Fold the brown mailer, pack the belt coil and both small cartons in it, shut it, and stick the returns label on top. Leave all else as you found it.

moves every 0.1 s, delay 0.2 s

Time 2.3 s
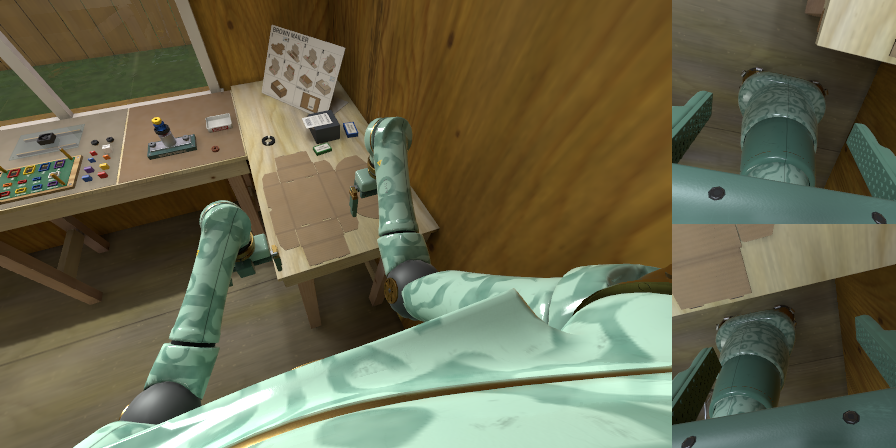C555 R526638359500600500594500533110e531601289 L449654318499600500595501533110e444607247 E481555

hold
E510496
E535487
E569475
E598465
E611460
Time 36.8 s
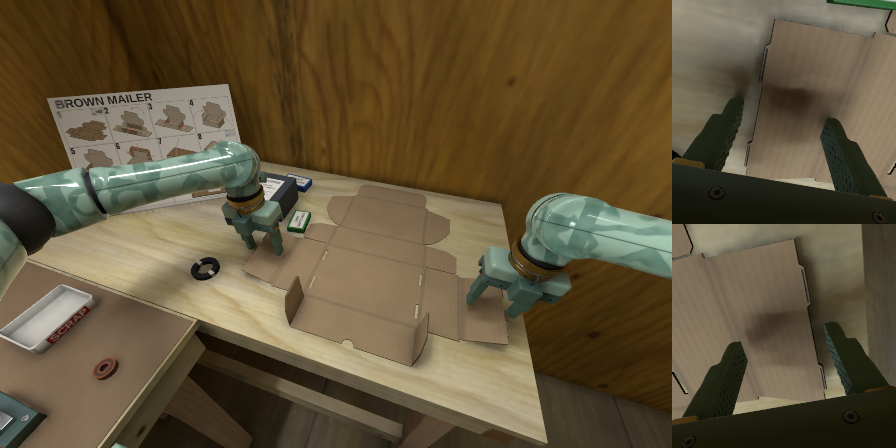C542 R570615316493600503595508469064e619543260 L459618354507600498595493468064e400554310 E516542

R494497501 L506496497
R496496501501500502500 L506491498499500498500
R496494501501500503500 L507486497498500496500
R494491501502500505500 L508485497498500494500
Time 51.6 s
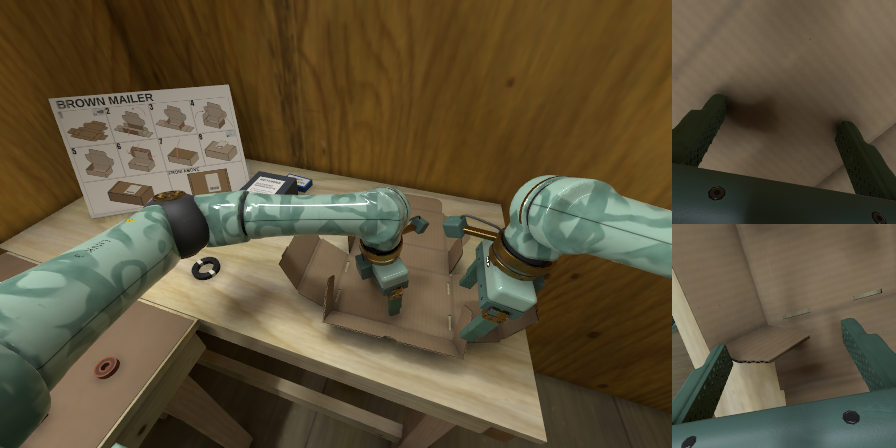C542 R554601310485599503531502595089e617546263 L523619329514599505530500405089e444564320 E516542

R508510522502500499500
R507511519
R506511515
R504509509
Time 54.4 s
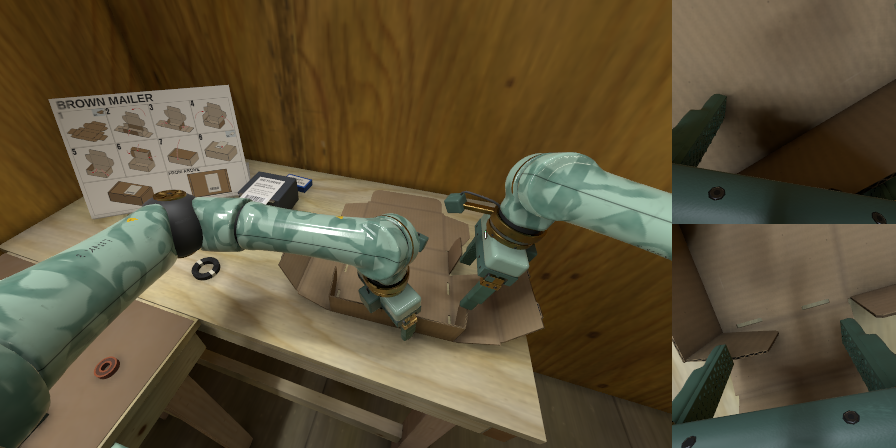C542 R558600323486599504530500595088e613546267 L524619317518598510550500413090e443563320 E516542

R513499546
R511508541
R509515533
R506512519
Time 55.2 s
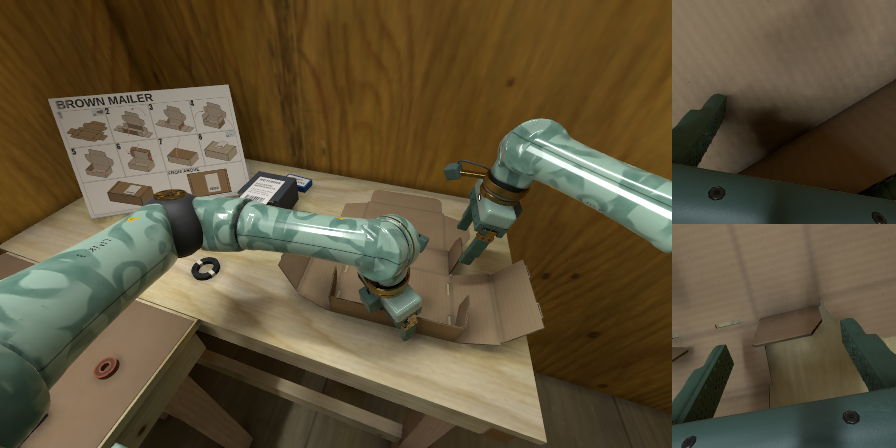C542 R565602345486599504526500596088e600548277 L524619316517598510550500413090e444563320 E516542

R499522503
R499538502
R497531495 L500507501
R496512488
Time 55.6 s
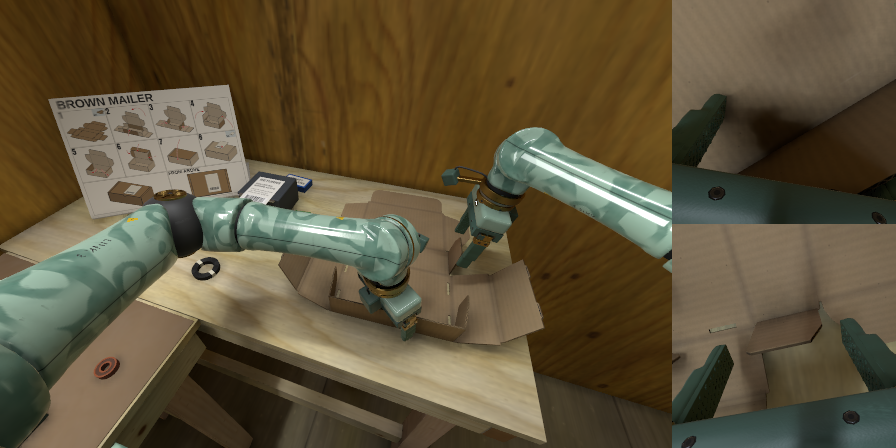C542 R565610346486599504527500596088e599552277 L524619316517598510550500413090e444563320 E516542

R496494487
R497486489
R495484487499499500500
R494484483
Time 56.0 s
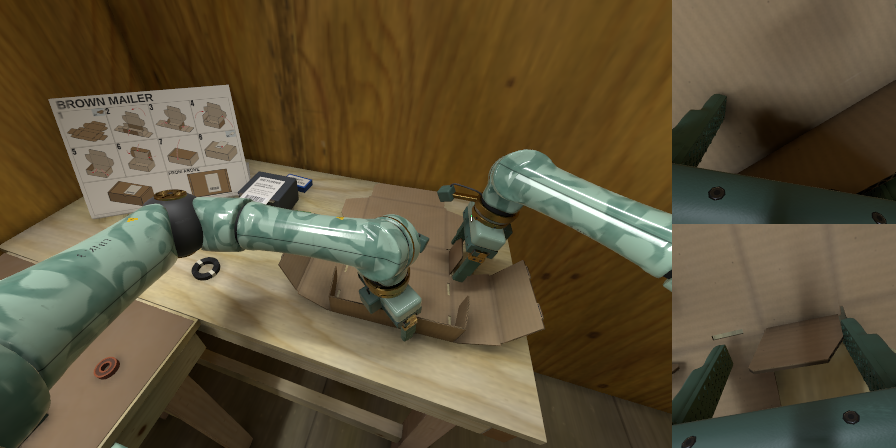C542 R563610341486599505527499596089e603553274 L524619316517598510550500413089e444563320 E516542

R494487479
R493489476
R492492474495499502500
R492496473493499502500
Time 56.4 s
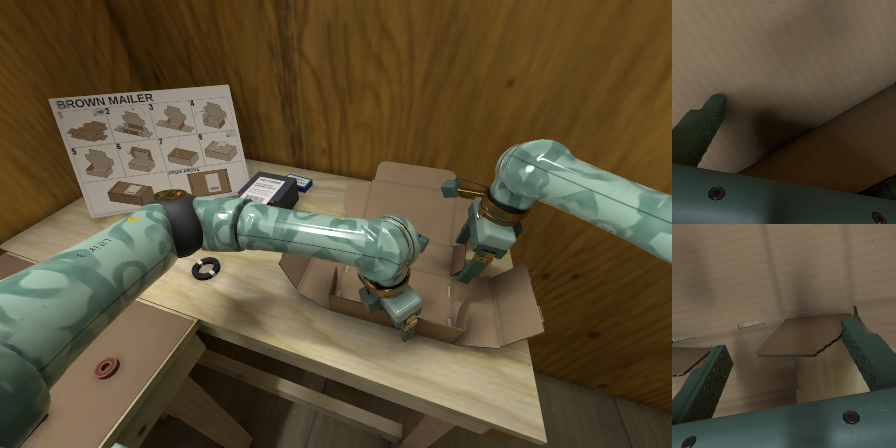C542 R561602333487599506526498596089e608549271 L524619316517598510550500413090e444563320 E516542

R492501472492499502500
R493505474491499502500
R495506483
R498507492
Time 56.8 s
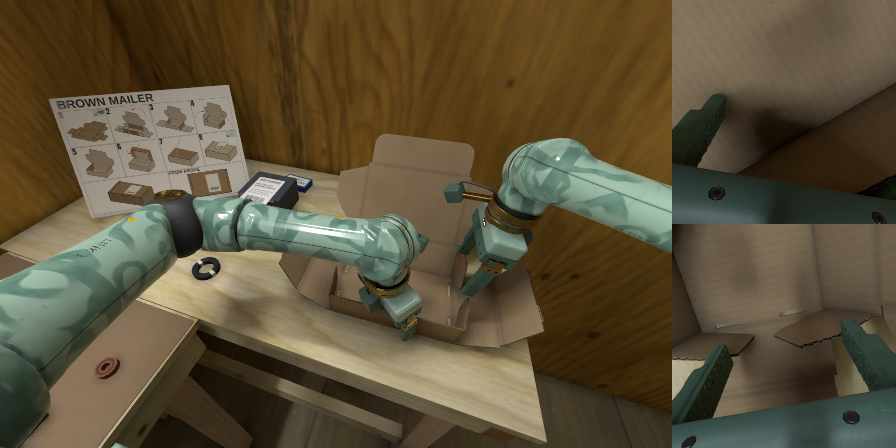C542 R558601323485599499525505597088e612547269 L525619317517598510550500413090e444563320 E516542

hold
hold
R501506500
R500507498498501501493
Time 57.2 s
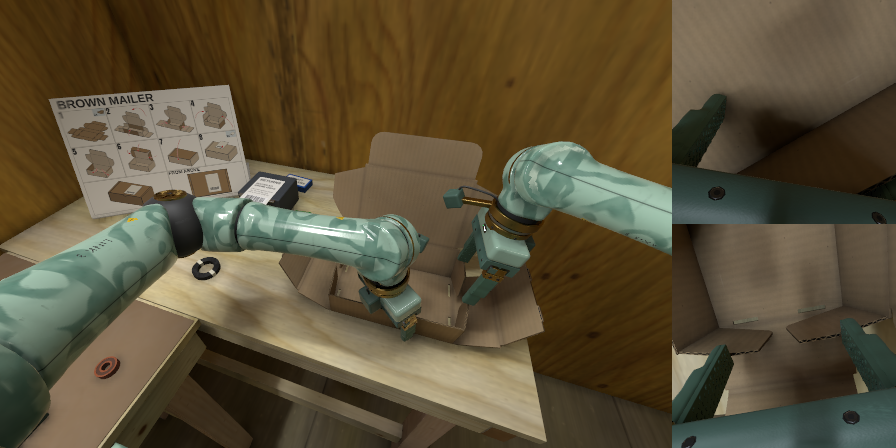C542 R558601322484599498525506597088e612547268 L525619317517598510550500413090e444563320 E516542

R499508493499502500500
R498508490501503499493
R498508492504502499500
R499507496505501498493
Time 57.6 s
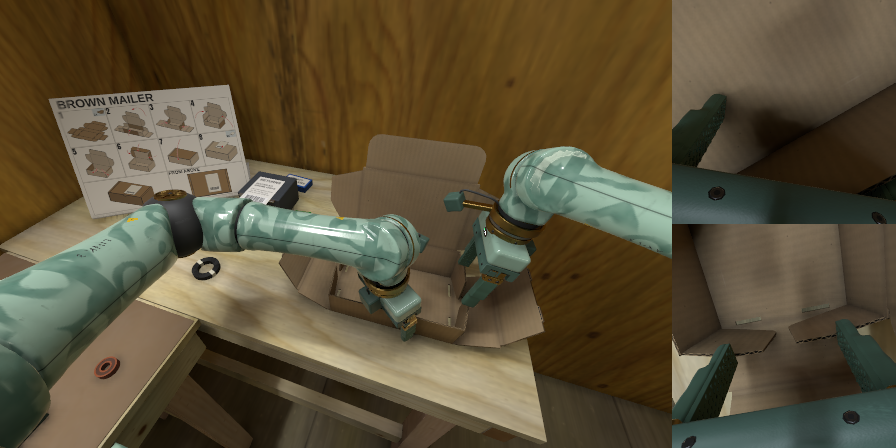C542 R557602319485599500527504596074e613547266 L524619316517598510550500413090e444563320 E516542

R499510497505501498500
R498512499505501498493
R497514499504501499500
R497514499502500500493 L500497500
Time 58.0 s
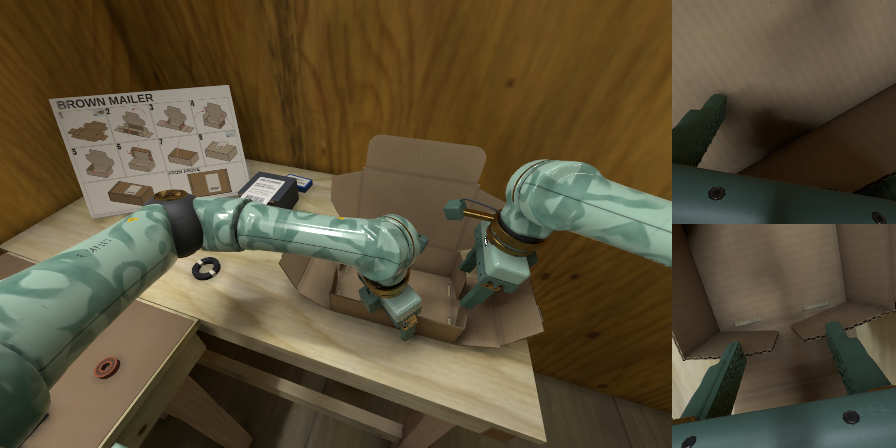C542 R557602319488599509529495596058e615548264 L524619317517598510550500413090e444563320 E516542

R497514497500500500492 L497478496
R499512498 L495457494
L495447495
L496455498
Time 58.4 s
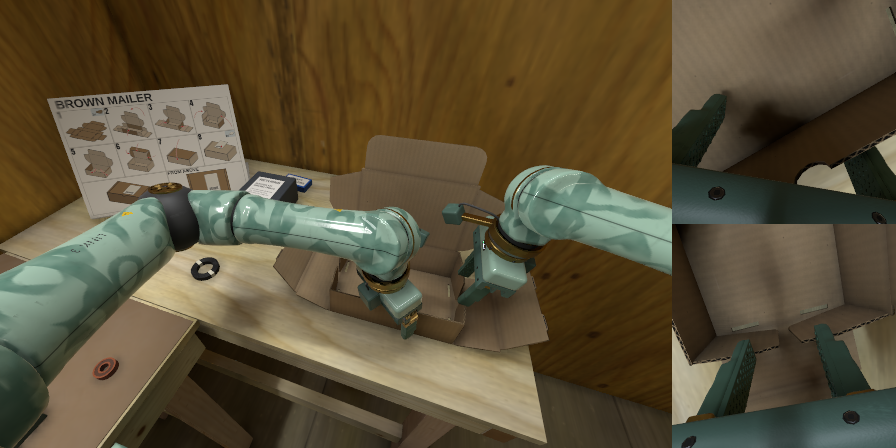C542 R557603319488599511529493595049e616548263 L523611315518598509550499414090e442557321 E516542

L498476500
hold
hold
hold
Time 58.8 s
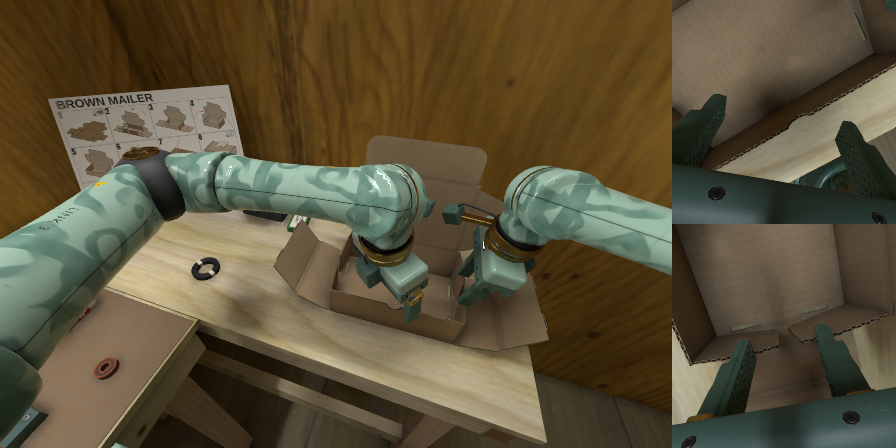C542 R557603319488599511529493595049e616549264 L522599314518598508550498414090e442549323 E516542

hold
L500500501
L501500502
hold
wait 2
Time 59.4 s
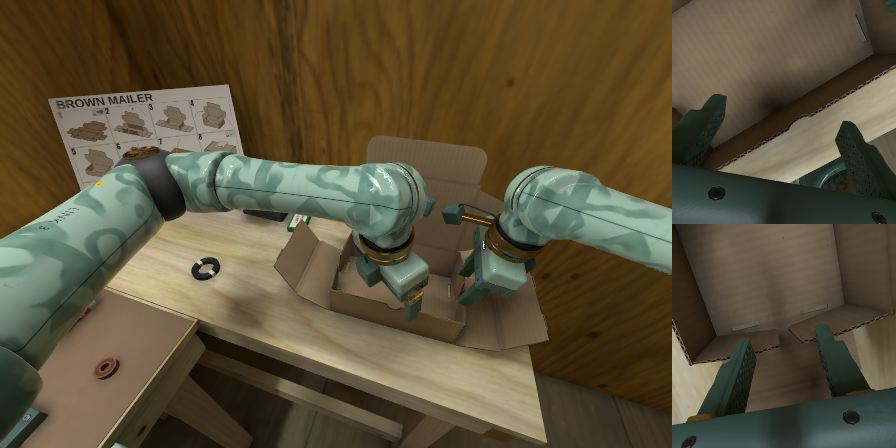C542 R557603319488599511529493595049e616549264 L523599315518598508550498413090e442549323 E516542

R499512498500500500494 L486496511497494497520
L473491521494487493500
L465489527492484491500
L466489527492485491500
R499512501 L467489526492485491500e454506488
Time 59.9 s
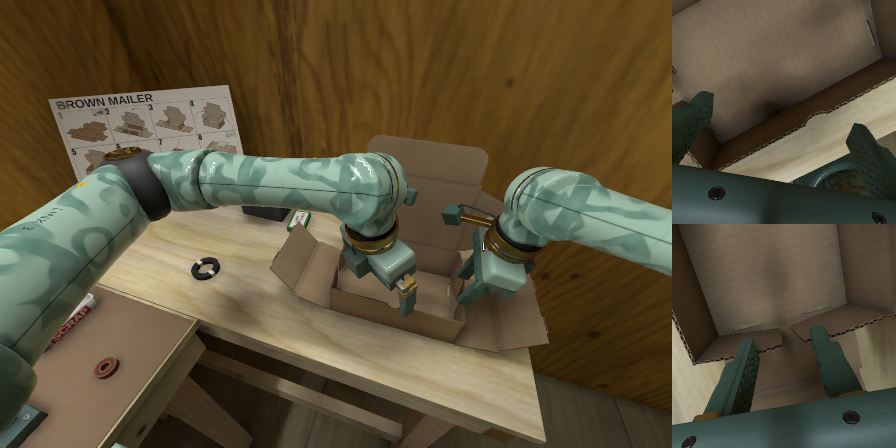C542 R556603318488599511529493595043e616549264 L515596320524597506559490420110e428549322 E516542

R498513501 L467490526492484492500
L466490526492484492500
L467489527492485491500
L467489526492485491500
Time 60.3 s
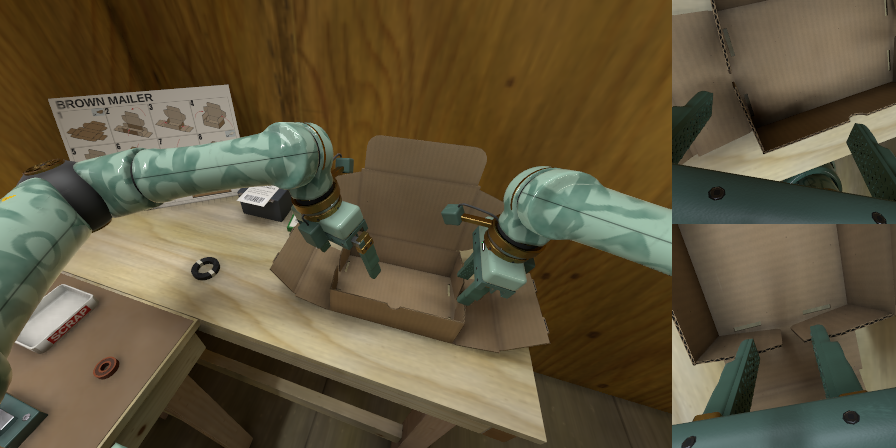C542 R556603318488599510529493596043e615549264 L499591332537593501575471440110e410551316 E516542

L467490526492484492500
L466493526493484492500
L467498525493485491500
L473508520492488489500
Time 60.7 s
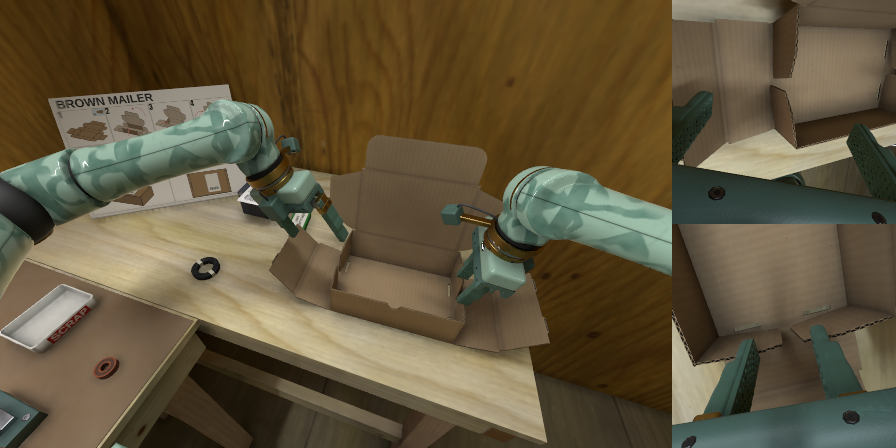C542 R556603318488599510529493596043e615549264 L485587342548588501581456462110e396550309 E516542

L482517513493492487500
L492525507494496484500
L501529502494499483500
L514531497495500484500
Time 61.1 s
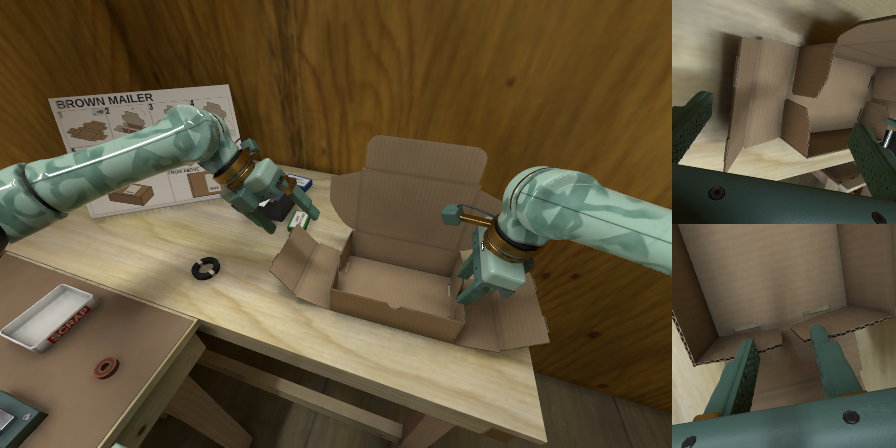C542 R556603318488599510529493596043e615549264 L477591348561579500577440476110e388555301 E516542

L526529493496500487500
L531524491
L532518492500500500500
L529510492501499505500
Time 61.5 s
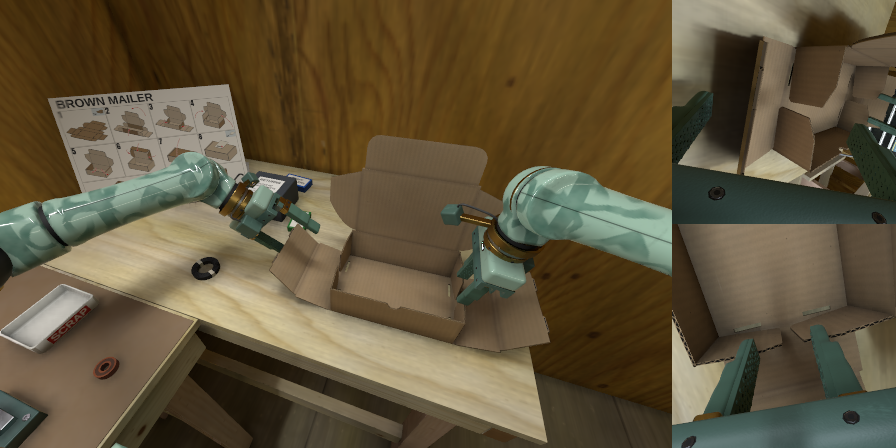C542 R556603318488599511529493596043e615549264 L485604345576564495562424481110e391564300 E516542

L526503493502499508500
L522496494503500511500
L519491495504501513500
L521488494505500515500
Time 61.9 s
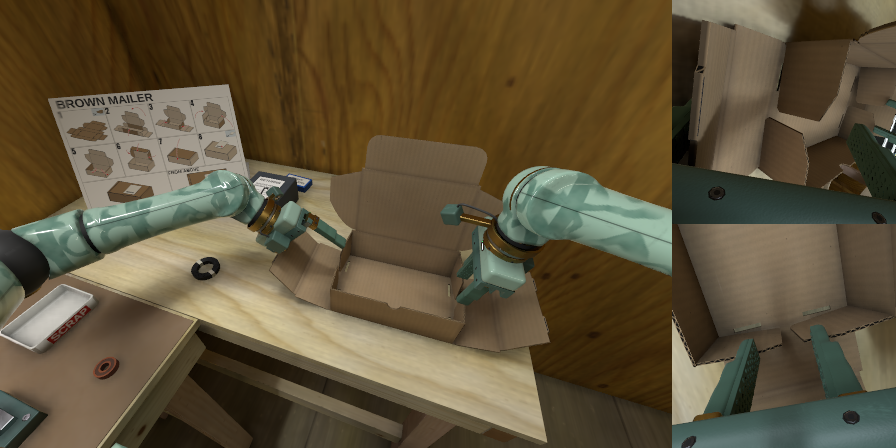C542 R556603319488599511529493596043e615549264 L496606342569572497570432479110e398564305 E516542

R501513500 L524488493505500516500
L527491492505500517500
L528495492505500517500
L529501492506500516500
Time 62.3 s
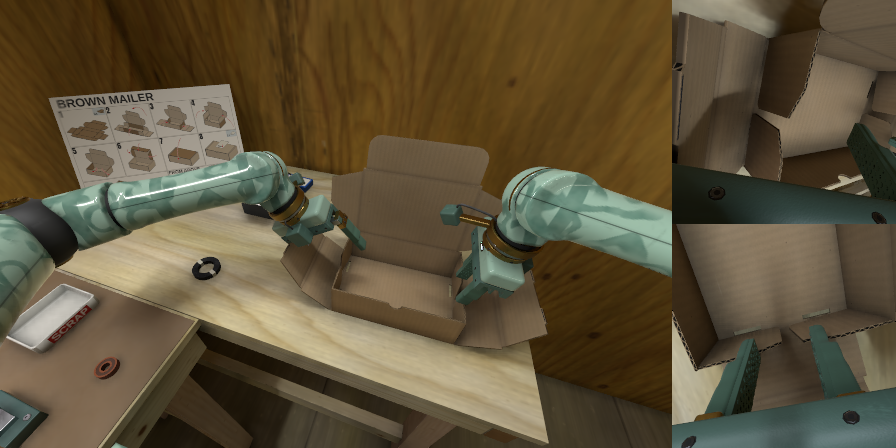C542 R556603319488599512529492595042e616549264 L504601340549587503585454475110e409556315 E516542

L524504494505501514500
L501500500502501505500
L475494508498500494500
L459487514497500488500
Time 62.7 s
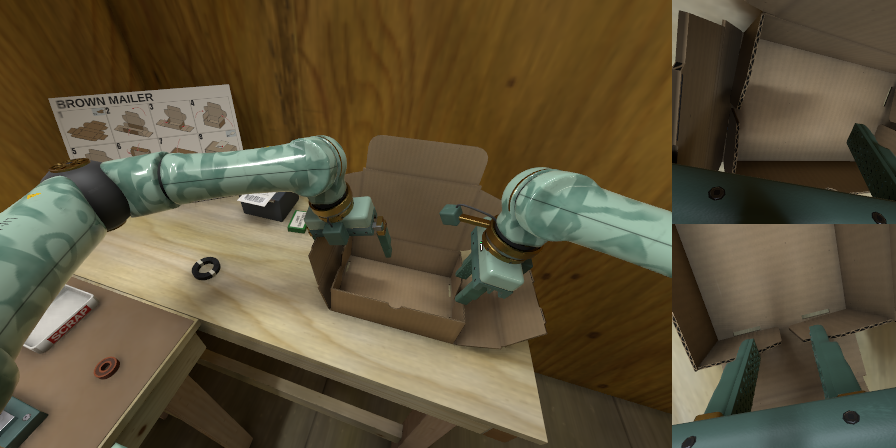C542 R556603319488599512529492595042e615549264 L511600338529595509593474472110e423550321 E516542

L455483515496500487500
L457481514496500487500
L459479513496500487500
L459479513496501487500
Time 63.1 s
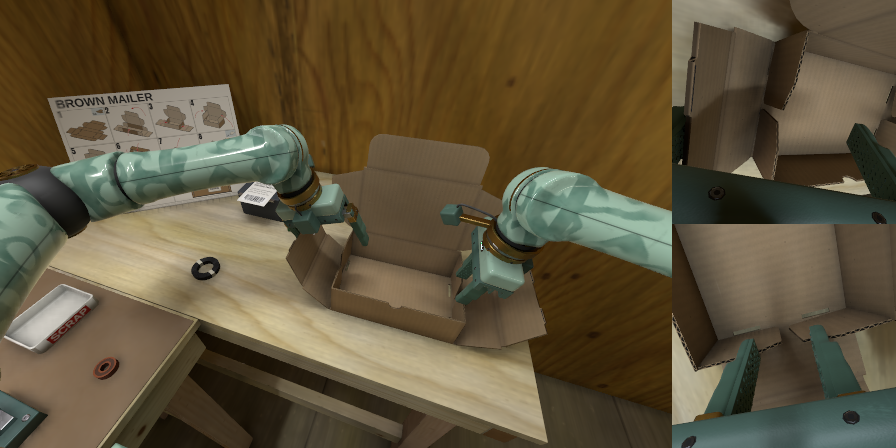C542 R556603319488599512529492595042e616549264 L493593343546589505586456475110e402551312 E516542

L462480513496501488500
L476487509497500492500
hold
hold
